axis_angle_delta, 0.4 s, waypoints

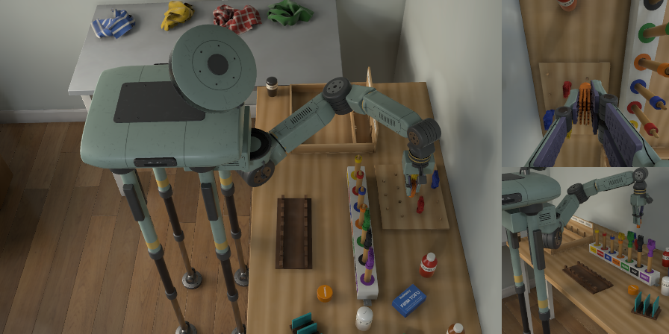R 724 -105 217, 2 0 -100, -100 1 -2, 13. Base. Camera 363 -1213 1680, -8 63 -77, 100 3 -7

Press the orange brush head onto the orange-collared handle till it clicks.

position: -9.5 -1.4 -0.1; rotation: -0.21 0.98 0.05 0.8; gripper: 0.7
base: 0.1 -0.1 0.0
